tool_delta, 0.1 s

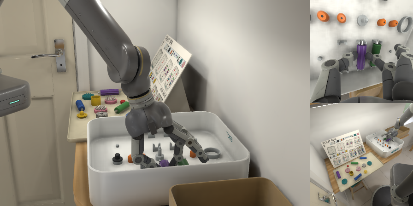R 25 470 852, 30 95 6, 93 -31 18, 19, tips 0 -22 176, 30 97 176, 0 20 178, -30 96 176. Base. Camera 539, 0 34 94, 100 0 0

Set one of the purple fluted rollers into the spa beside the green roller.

R500501499500500500486t500503499i500500500m500495498r500499500 B500500500
